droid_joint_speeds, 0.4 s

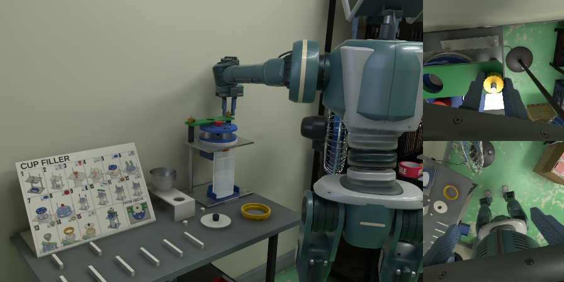R joints 144 17 -92 94 143 -99 81, 288 -12 674, 0 0 -100, 0 -100 0, 110. L joints 76 53 -69 54 78 -92 31, 545 493 333, 0 0 -100, 53 -85 0, 28. Torso joints 500. Base. Camera -1196 254 705, 95 17 -27, 18 -98 3

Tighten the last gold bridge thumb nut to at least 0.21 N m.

[0.00, 0.00, 0.00, 0.01, 0.00, 0.01, 0.00, 0.00, 0.04, 0.01, -0.09, -0.01, 0.05, 0.03, -2.07, 0.84, 0.004, 0.000, 0.000, 0.000]
